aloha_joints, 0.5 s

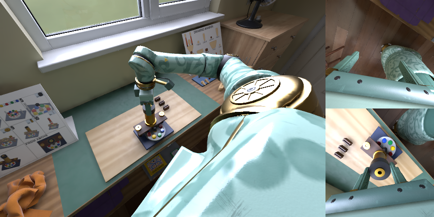R joints 52 65 -45 124 -148 124 147, 397 -313 914, 1 0 -100, -65 76 0, 53. L joints -19 6 7 122 47 -116 35, 243 298 672, 0 0 -100, 0 -100 0, 110. Torso joints 296. Base. Head -52 49. Camera 128 -61 1328, 40 -52 -76, -79 -61 0
[-0.336, 0.099, 0.130, 2.126, 0.820, -2.018, 0.614, 1.00, 0.901, 1.135, -0.793, 2.170, -2.592, 2.163, 2.558, 0.48, 0.296, 0.000, 0.000, 0.000, -0.916, 0.862]

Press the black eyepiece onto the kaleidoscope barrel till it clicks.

[-0.337, 0.098, 0.131, 2.129, 0.822, -2.021, 0.615, 1.00, 0.913, 1.136, -0.794, 2.175, -2.588, 2.176, 2.556, 0.38, 0.296, 0.000, 0.000, 0.000, -0.915, 0.862]
